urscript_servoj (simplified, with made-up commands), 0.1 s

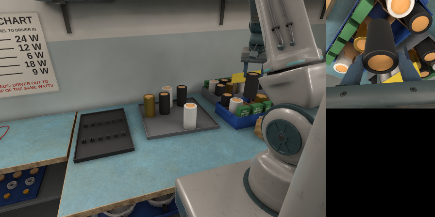R joints -8 27 -46 108 27 37 -8, 521 -270 219, 22 -21 -95, 68 73 -1, 54. Torso joints 509. Base. Camera -161 333 486, 86 -24 -45, -28 -96 -3
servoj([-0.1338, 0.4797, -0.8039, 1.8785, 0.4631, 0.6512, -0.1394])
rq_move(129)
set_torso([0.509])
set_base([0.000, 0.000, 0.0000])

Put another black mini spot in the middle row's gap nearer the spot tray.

servoj([-0.1158, 0.4950, -0.7809, 1.8928, 0.4825, 0.6212, -0.1549])
rq_move(152)
set_base([0.000, 0.000, 0.0002])
